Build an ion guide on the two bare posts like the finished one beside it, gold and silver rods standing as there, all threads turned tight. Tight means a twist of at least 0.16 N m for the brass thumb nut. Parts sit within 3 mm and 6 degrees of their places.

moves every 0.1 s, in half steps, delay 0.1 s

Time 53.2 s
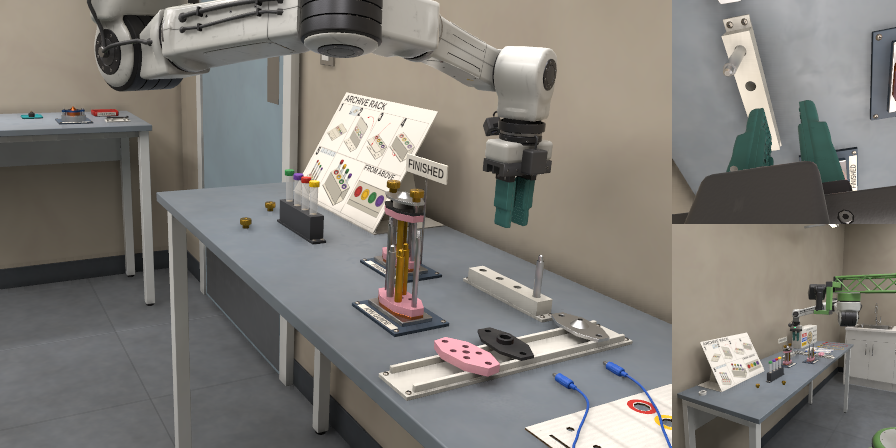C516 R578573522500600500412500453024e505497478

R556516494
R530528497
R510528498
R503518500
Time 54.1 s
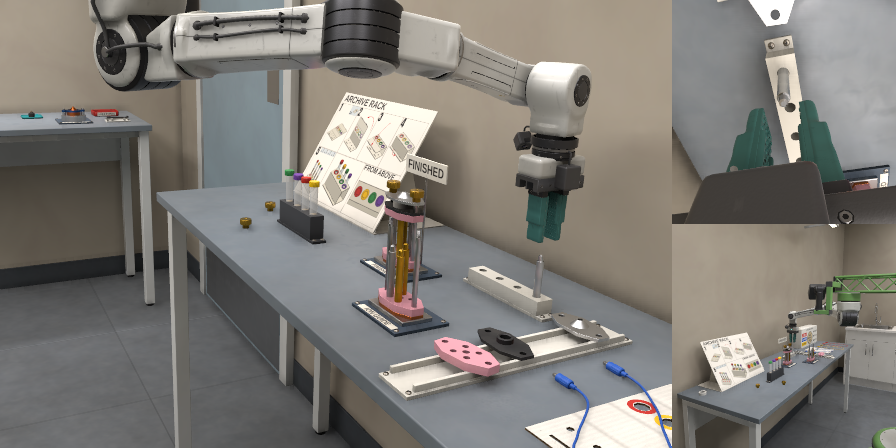C516 R586578521500600500412500453024e510502484

R500532500
R500538500
R501530501500500500476
R500520500
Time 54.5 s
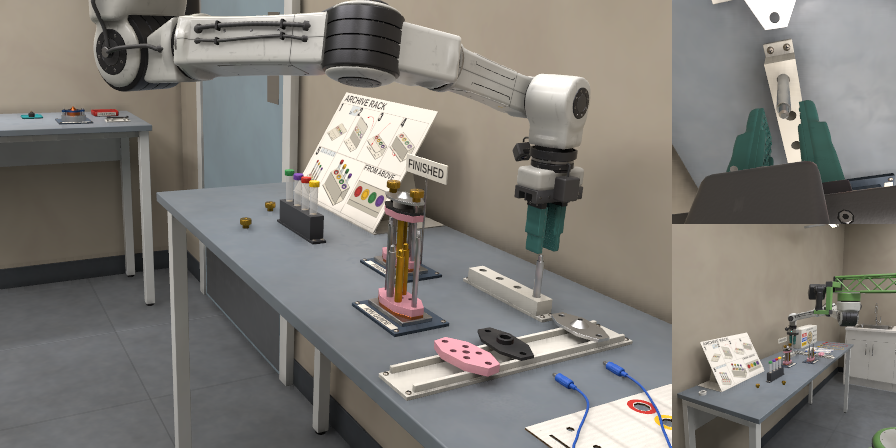C516 R586584521500600500411500453024e510507484

R500510500
hold
hold
hold
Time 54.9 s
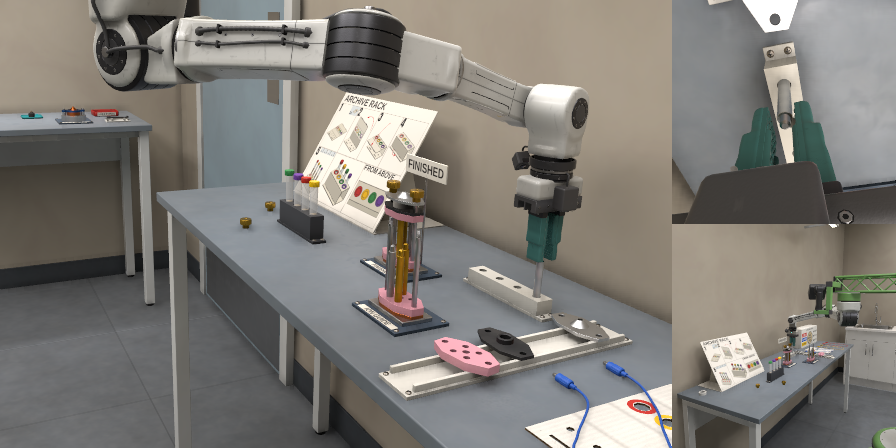C516 R586587521500600500412500453008e511508485

R499500499
Re501496501
hold
hold
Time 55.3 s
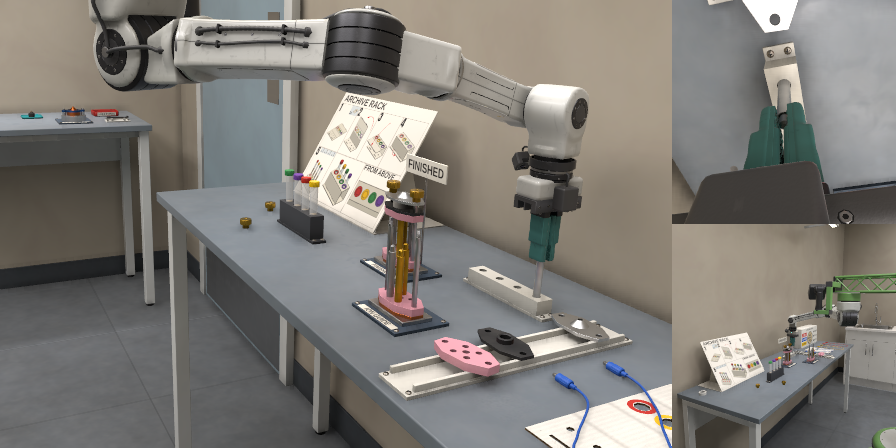C516 R586587521500600500412500453007e511507485

hold
R500500500
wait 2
R500476500
R497452500
R492434500e491456492
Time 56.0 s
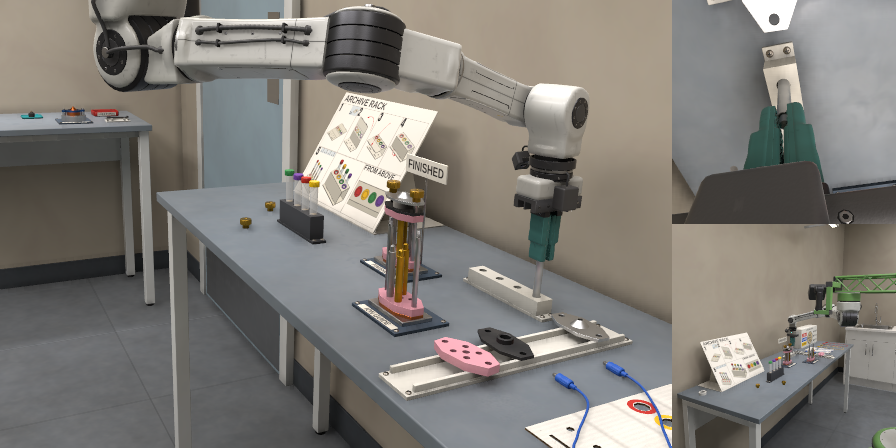C516 R586583521500600500411500453007e510505484

R479436500
R446456497
R409484496
R391498496e441462431
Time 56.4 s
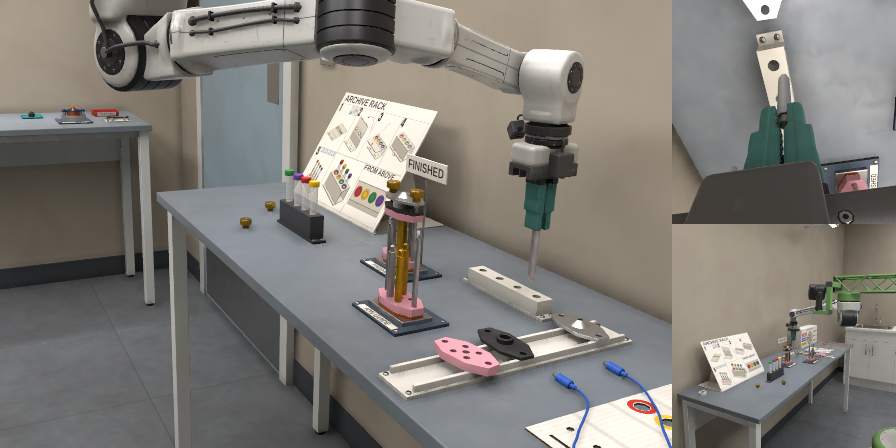C516 R578573521500600500411500453007e504496476

R387500498
R386502495
R386502492
R393504482e435478447
